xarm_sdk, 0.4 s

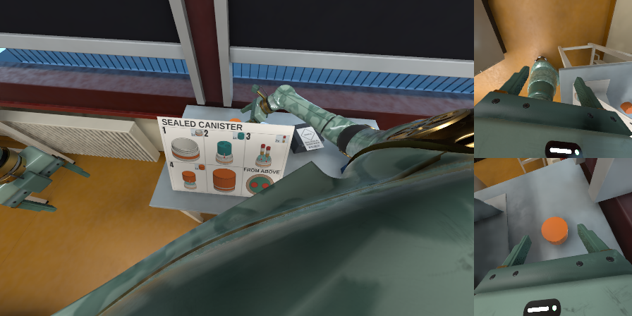R 522 -312 930, 48 57 -67, 77 -64 -1, 92. L 420 281 1082, 1 0 -100, 57 -82 0, 89. Base. Camera 89 -33 1477, 42 -25 -87, -50 -86 0
right.set_servo_cartesian([522.2, -312.5, 930.2, -179.3, -48.2, 49.4])
right.set_gripper_position(711)
left.set_servo_cartesian([419.8, 281.2, 1082.0, 179.9, -0.3, 34.7])
left.set_gripper_position(689)
base.move(0.0, 0.0, 0.0)

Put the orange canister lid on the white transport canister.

right.set_servo_cartesian([537.8, -292.1, 890.2, -179.3, -48.2, 49.5])
left.set_servo_cartesian([419.9, 281.3, 1082.1, 179.9, -0.3, 34.7])
